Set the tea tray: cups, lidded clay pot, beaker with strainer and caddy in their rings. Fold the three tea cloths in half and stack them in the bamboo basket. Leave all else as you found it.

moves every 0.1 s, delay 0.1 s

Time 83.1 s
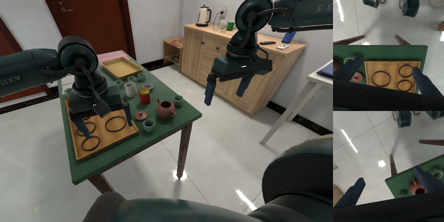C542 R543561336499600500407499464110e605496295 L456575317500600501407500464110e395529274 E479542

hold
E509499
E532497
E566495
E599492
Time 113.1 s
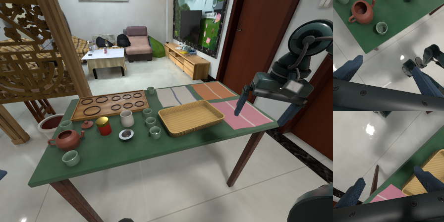C536 R567565330493599508406490534110e620509269 L400569294517594530587500451110e365540211 E485536

R513503498500527507500e511517486
R509504499499527508500e510519489
R507505499498526508500e509521491
R504506500498526508500e508523494
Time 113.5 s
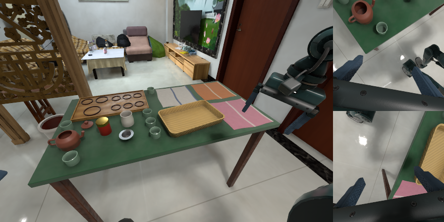C536 R572567329485598511428481567110e625517263 L400570294517594530587500451110e365540211 E485536

R501507500497526509500e508525496
R498507501496525509500e507525499
R495507502495524509500e505523502
R491507502495523508500e503521505
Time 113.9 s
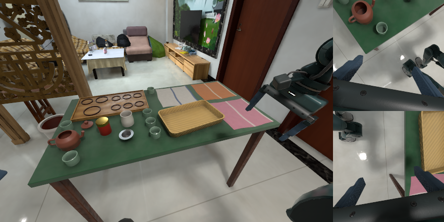C536 R572569329477596513461478589110e628527261 L400569294517594530587500451110e365540211 E485536

R489506503495522508500e502521507
R487505504495521507500e501521510
R486503504495519506500e499517513
R484502504494517506500e499514514
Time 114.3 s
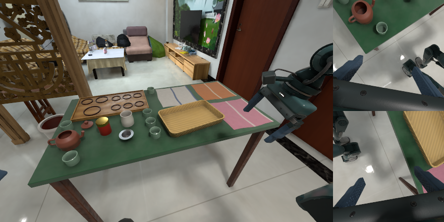C536 R567572331470594514497484599110e628537265 L400570294517594530587500451110e365540211 E485536

R484501504495517505500e498510514
R484501504495516504500e497508514
R485500504495515503500
R486498504496513502500
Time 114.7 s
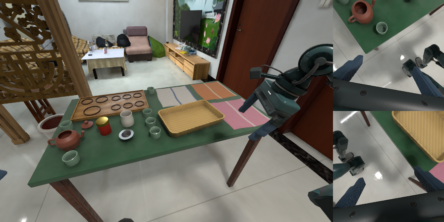C536 R561572332467593514518491598110e628540270 L400569294517594530587500451110e365540211 E485536

R487497504497513502500
R488497503497512502500e495501512
R489497503497510501500
R490497503498509500500
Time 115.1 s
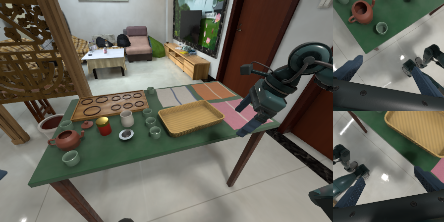C536 R555571334467593515536497593110e626542276 L400569294517594530587500451110e365540211 E485536

R492498503498508500500
R494498502499507500500
R496498501499506500500
R496498501499505500500
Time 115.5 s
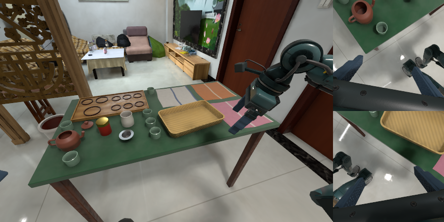C536 R552571335469594517546499589110e624544280 L400570294517594530587500451110e365540211 E485536

R497498501
R499499501500502500500
Re500494500
R500500500e500492499
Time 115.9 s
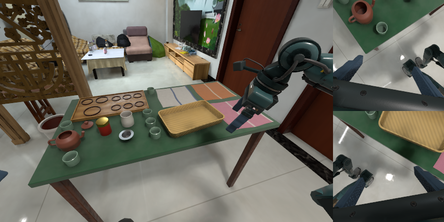C536 R551570335470594517550500587110e623544282 L400570294517594530587500451110e365540211 E485536

Re500492499
Re500493499
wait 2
E502500
E518504
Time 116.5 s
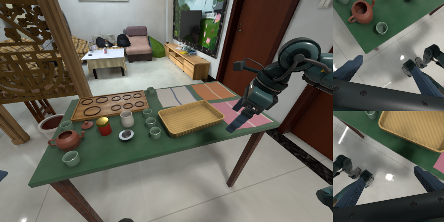C536 R551570335470594517550500587110e623544282 L400570294517594530587500451110e365540211 E485536

E545509
E569514
E576515
E559512
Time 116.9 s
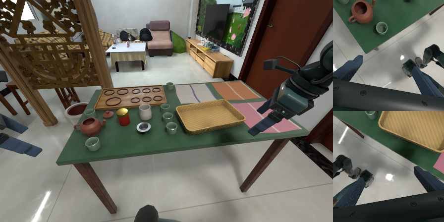C537 R566569328473594521562500579110e630543265 L411569309521594527579500439110e365539231 E496538

hold
hold
hold
hold
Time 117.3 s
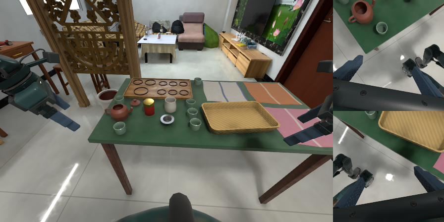C540 R585567313477594526576500565110e635541239 L429567325526594523566500425110e368537258 E505540

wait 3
B505500500
B516501501
B531501502
B545502503
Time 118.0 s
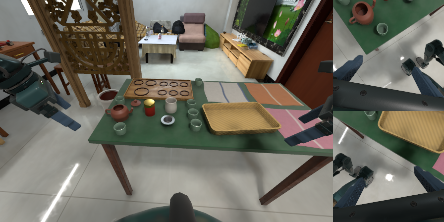C540 R585567314478594527576500565110e635541240 L429567326526594523565500424110e368537260 E505540

B555502503
B560502503
B560502503
B558502504
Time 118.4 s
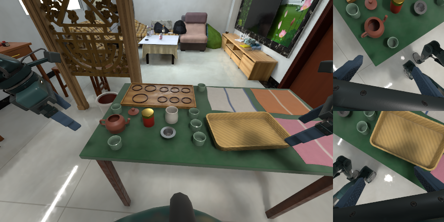C539 R586567317478594526577500564110e635541245 L431567331526594522564500423110e369537268 E505540

B550502503
B539502502
B525501501
B510500501
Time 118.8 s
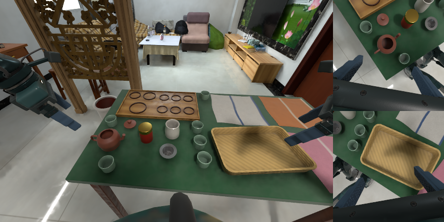C541 R586567310478594526577500564110e634541235 L430567325526594522564500423110e368537259 E505540

hold
hold
hold
hold
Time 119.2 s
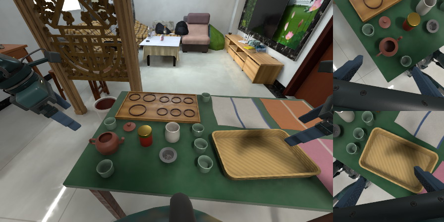C540 R584564310478594526576500565110e634538236 L428564322526594522565500424110e368535255 E505540

hold
hold
E502506
E507523
E512539
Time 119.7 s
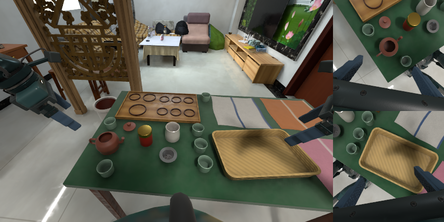C540 R584564310478594526576500565110e634538236 L429564322526594522565500424110e368534255 E505540

E513542
hold
hold
hold
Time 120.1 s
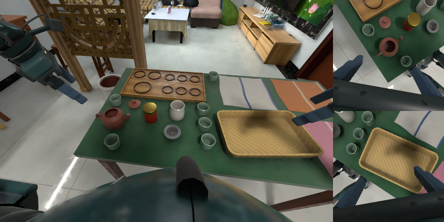C548 R588564307479594528580500560110e632538229 L433564329527594521560500420110e368534266 E508549

hold
hold
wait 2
R496502500500500500462 L501502499500500500462
R492504501 L503505498
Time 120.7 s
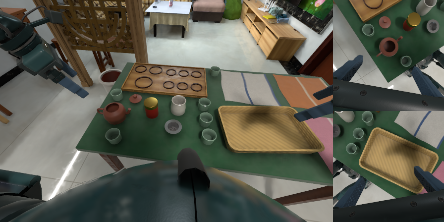C549 R588563306480594528581500559110e632537228 L434563330528594520559500420110e368533268 E508550

R484507501501500501500 L505509495
R477510502 L507512493
R471513502501500501500 L509516491
R467515503502500501500 L510518490
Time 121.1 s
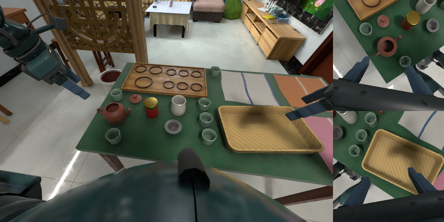C549 R581567307479593529581500559076e632539233 L436567328528594520559500420073e368534267 E508550

R466516503502500501500 L510519489
R466515503502500501500 L510519489
R465516503 L511519490
R465516503502500502500 L511518490
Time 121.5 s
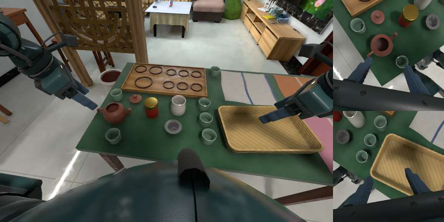C549 R566573308478592531581500559072e630543243 L440576323527594520559500420072e367535266 E508550

R465516503 L511518489
R466515502502500501500 L510518489
R467516503502499501500e488511527 L510519490
R467518503e487512527 L510519490
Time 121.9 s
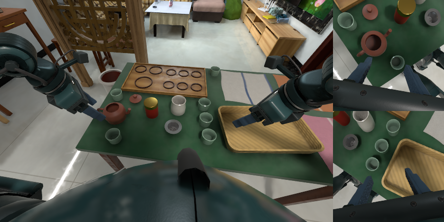C549 R552580310476591533581500559072e626549254 L445583319528594521559500420072e367536266 E508550

R469520503501500501500 L511519489
R471523503 L511518490
R476523503 L510516491
R481521502 L508514492
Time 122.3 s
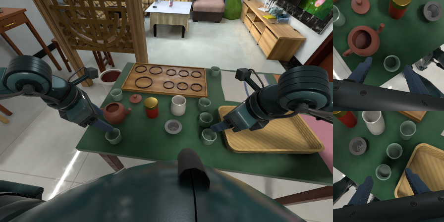C549 R539589311475591534581500559072e620555264 L449591315528594521559500420072e368538268 E508550

R487515501 L505511494
R492509501 L503506497
R496504501 L502503498
hold
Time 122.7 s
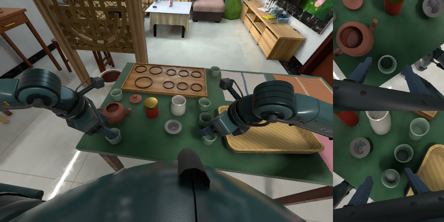C549 R534595312475591534581500559072e617558267 L451595313528594521559500420072e368538269 E508550

hold
hold
R500502500 L500502500
R500506500 L500505500
R501511500 L500510500
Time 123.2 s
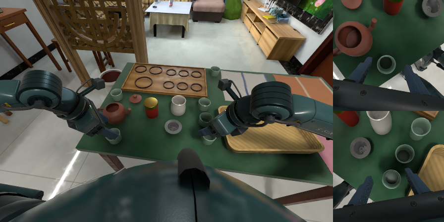C549 R534595312475591534581500559072e617559267 L452596312528594521559500420072e369538270 E508550

R501515500 L500514501499501500500
R500519499 L500518501
R500520499 L500520500
R501519499 L501520500
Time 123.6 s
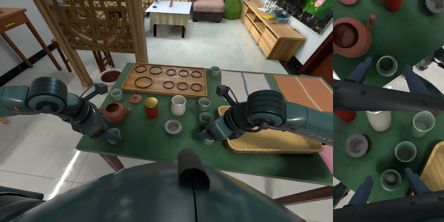C549 R534601312475591534581500559072e617561266 L452601313528594519559499419072e369540271 E508550

R501517500 L501517500
R501513500500500501500 L500512500
R500507500 L500507500
R500503499 L500503500
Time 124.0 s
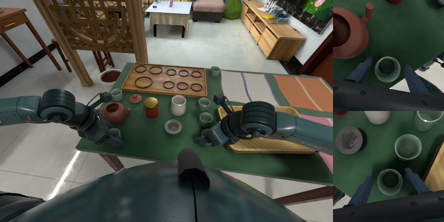C549 R534608312475591534581500559072e617564263 L452608313528594519559499419072e370542272 E508550

hold
hold
hold
hold
R500500500500500500497 L500500500500500500497
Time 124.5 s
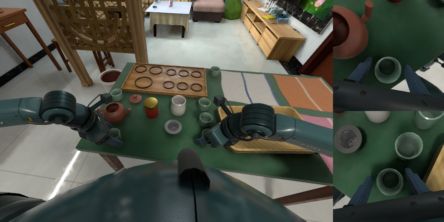C549 R534609312474590534581501559072e617565263 L452609313528594520559499419072e370542272 E508550

hold
L500500500500500500497
R500500500500500500497
L500500500500500500497
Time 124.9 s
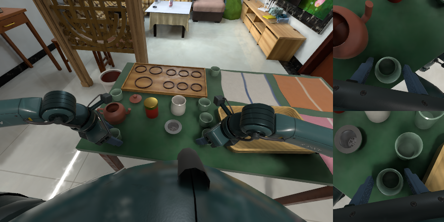C549 R534609312474590534581501559066e617565263 L452609313528594520559499419066e370542272 E508550

R500500500500500500497
L500500500500500500497
R500500500500500500497
L500500500500500500497
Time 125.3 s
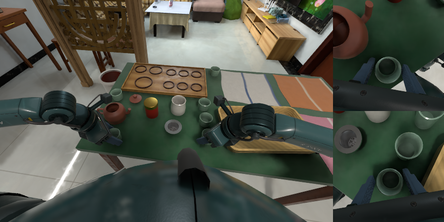C549 R534609312474590534581501559060e617565263 L452609313528594520559499419060e370542272 E508550

R500500500500500500497
L500500500500500500497
R500500500500500500497
L500500500500500500497
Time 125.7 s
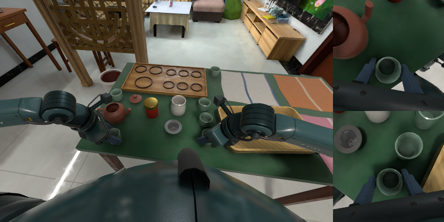C549 R534609312474590534581500559054e617565263 L452609313528594520559499419054e370542272 E508550

R500500500500500500497
L500500500500500500497
R500500500500500500497
L500500500500500500497
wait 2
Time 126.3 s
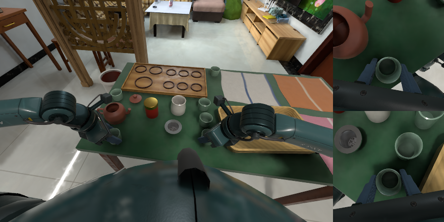C549 R534609312475590534581500559050e617565263 L452609313528594520559499419049e370542272 E508550

hold
R500498500 L500495500
R500495500 L500490500
R500490501 L500481501
R500486501 L500473501
R500482500 L500465500
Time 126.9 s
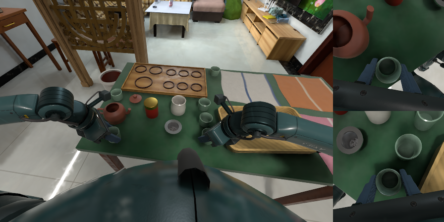C549 R534606312474590534581500559050e617563264 L452603313528594520559499419049e369540271 E508550

R500480500 L501461500
R500479500e501488506 L504461505
R500479500e502492504 L507466512501499501500e506491516
R500479500500500499500e500489507 L513478522
